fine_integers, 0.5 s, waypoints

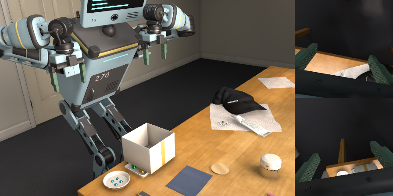R 365 -395 258, -1 0 -100, 0 100 0, 110. L 434 20 263, -1 0 -100, 0 100 0, 110. Camera 1289 -948 607, -64 67 -38, 74 67 -6
36528,-39490,25823,7,-31355,70,11000,43369,1952,26298,15,-31332,66,11000

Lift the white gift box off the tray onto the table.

36363,-39421,16948,7,-31436,0,11000,43200,1954,17548,21,-31412,2,11000
